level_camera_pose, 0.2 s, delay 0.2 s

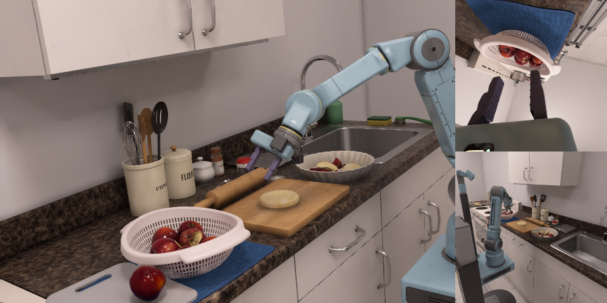R 54 369 1228, -59 74 -30, 76 40 -51, 42. Base. Camera 1448, -3 24 97, 99 11 0
R513592557441574470576540449042 B500500500

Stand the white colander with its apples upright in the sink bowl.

R508598555440574470574565514042
